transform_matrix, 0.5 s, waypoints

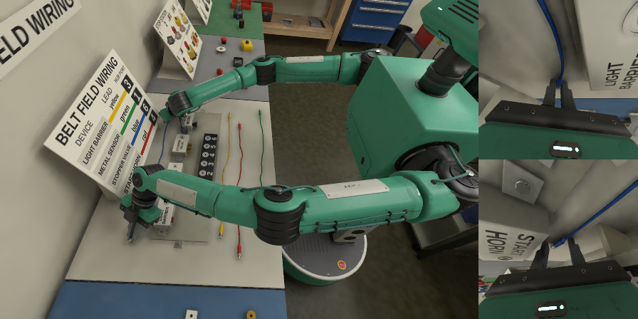R 850 -241 866, 40 -47 -79, 75 66 -1, 38. L 855 289 867, 30 50 -81, -86 51 -1, 10. Base. Camera 577 527 1591, -5 -61 -79, -100 -2 7
right matrix: -0.522 0.754 0.398 0.850 0.590 0.657 -0.470 -0.241 -0.616 -0.011 -0.788 0.866; gripper: 0.038
left matrix: -0.413 -0.859 0.303 0.855 -0.699 0.512 0.498 0.289 -0.583 -0.006 -0.812 0.867; gripper: 0.010
base: 0.000 0.000 0.000

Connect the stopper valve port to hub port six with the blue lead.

right matrix: -0.524 0.754 0.397 0.849 0.589 0.657 -0.470 -0.240 -0.615 -0.012 -0.788 0.866; gripper: 0.000
left gripper: 0.000
